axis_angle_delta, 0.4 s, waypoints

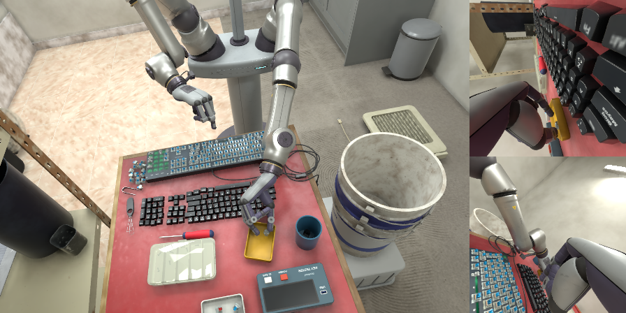R 571 -122 896, 50 25 -83, 54 66 52, 0, tips 24 49 88, 22 52 137, 6 36 98, -11 31 89. L 875 0 782, 83 18 -53, -25 97 -7, 2, tips 16 -33 137, 24 -70 138, 5 -34 90, -11 -29 82. Camera 1211 -14 1546, -62 -5 -79, 6 99 -11

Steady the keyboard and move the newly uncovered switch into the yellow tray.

right position: 0.0 0.0 -0.1; rotation: -0.31 0.58 0.75 0.7; thumb: 0.0 0.0 0.0; index: 0.0 0.0 0.0; middle: 0.0 0.0 0.0; ring: 0.0 0.0 0.0
left gripper: 0.8; thumb: 0.0 0.2 0.0; index: 0.0 -0.3 0.0; middle: 0.0 -0.2 0.8; ring: 0.0 -0.1 0.5
